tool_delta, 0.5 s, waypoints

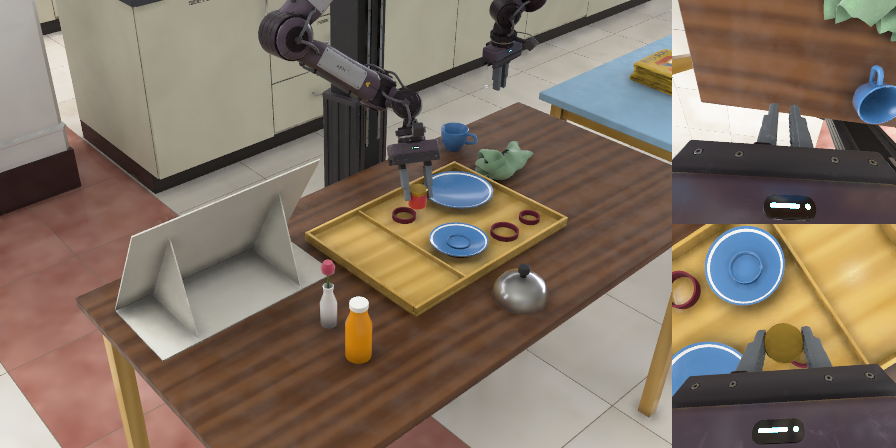R 183 983 1584, 12 85 -51, -97 1 -22, 42. L 440 917 2046, 4 100 7, -75 8 -66, 12. Base. Camera 1062, 0 56 83, 100 1 0

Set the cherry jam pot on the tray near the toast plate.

R484526504498500503491 L500500500 B500500500
